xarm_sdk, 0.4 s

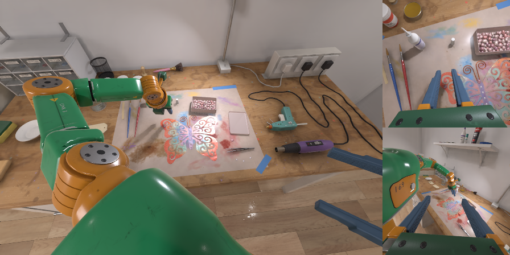R 284 -78 323, -6 97 -23, 99 8 7, 80. L 364 390 58, 34 24 -91, 56 -83 0, 26. Camera 107 45 546, 44 35 -83, 63 -78 0
right.set_servo_cartesian([284.2, -77.8, 323.1, 162.5, -76.3, 111.5])
right.set_gripper_position(850)
left.set_servo_cartesian([363.6, 389.9, 58.0, -179.7, -24.5, 34.0])
left.set_gripper_position(280)

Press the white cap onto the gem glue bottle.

right.set_servo_cartesian([285.0, -77.4, 322.9, 162.4, -76.3, 111.6])
left.set_servo_cartesian([442.7, 415.8, 60.7, -180.0, -25.9, 29.5])
